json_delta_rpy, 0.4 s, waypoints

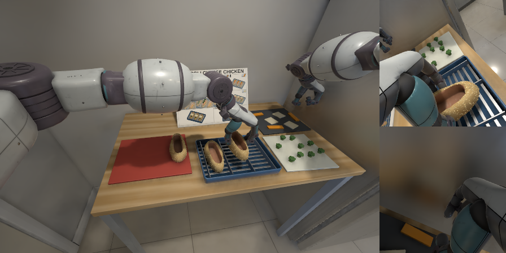R 841 -735 965, 0 -1 -100, -11 -99 1, 21, tips 24 30 133, 25 87 135, 8 54 93. L 623 -266 970, 0 1 -100, -1 100 1, 57, tips 21 -19 153, 30 -95 155, 6 -98 155. Base. Camera 232 -13 1371, 78 -11 -61, -14 -99 0

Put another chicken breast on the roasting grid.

{"right": {"position": {"x": -0.1, "y": 0.1, "z": 0.2}, "thumb": {"thumb_x": 0.1, "thumb_y": 0.2, "thumb_z": -0.1}, "index": {"index_x": -0.1, "index_y": -0.2, "index_z": -0.8}, "middle": {"middle_x": 0.2, "middle_y": 0.0, "middle_z": 0.4}}, "left": {"position": {"x": -3.8, "y": -1.4, "z": -24.5}, "rotation": {"roll": 0.0, "pitch": 0.0, "yaw": -0.7}, "grip": 0.35, "thumb": {"thumb_x": 2.0, "thumb_y": -28.0, "thumb_z": -6.0}, "index": {"index_x": -0.4, "index_y": 16.4, "index_z": -3.0}, "middle": {"middle_x": 0.3, "middle_y": 10.8, "middle_z": -2.2}}, "base": {"forward": 0.1, "left": 0.0, "turn_left": 0.0}}
